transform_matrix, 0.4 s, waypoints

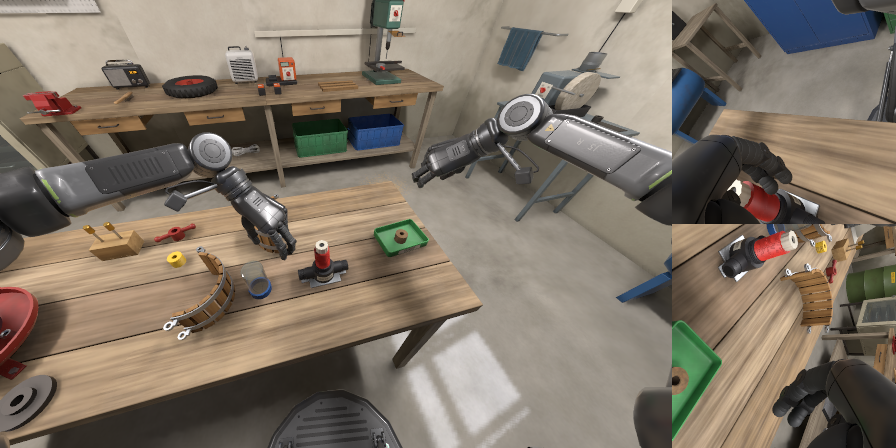R 592 -306 238, 54 -8 -84, -9 98 -15, 50, tips 15 14 124, 24 79 125, 6 79 125, -10 40 66, -22 39 60. L 441 117 177, 0 0 -100, 50 87 0, 68, tips 15 -5 124, 24 -89 126, 7 -88 125, -10 -40 66, -21 -38 58. Base. Head -4 42. Camera 104 -7 585, 70 -6 -72, -8 -100 0
right matrix: -0.834 -0.091 0.544 0.592 -0.158 0.984 -0.079 -0.306 -0.528 -0.152 -0.835 0.238; gripper: 0.050; thumb: 0.015 0.014 0.124; index: 0.024 0.079 0.125; middle: 0.006 0.079 0.125; ring: -0.010 0.040 0.066; little: -0.022 0.039 0.060
left matrix: -0.865 0.501 0.004 0.441 0.501 0.865 0.002 0.117 -0.003 0.004 -1.000 0.177; gripper: 0.068; thumb: 0.015 -0.005 0.124; index: 0.024 -0.089 0.126; middle: 0.007 -0.088 0.125; ring: -0.010 -0.040 0.066; little: -0.021 -0.038 0.058
base: 0.000 0.000 0.000
head: -0.077 0.739

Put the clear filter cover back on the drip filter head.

right matrix: -0.834 -0.090 0.544 0.591 -0.159 0.984 -0.080 -0.306 -0.528 -0.153 -0.835 0.239; little: -0.021 0.039 0.059
left matrix: -0.981 -0.192 0.002 0.430 -0.192 0.981 -0.001 0.171 -0.001 -0.002 -1.000 0.167; ring: -0.010 -0.041 0.066; little: -0.021 -0.039 0.060
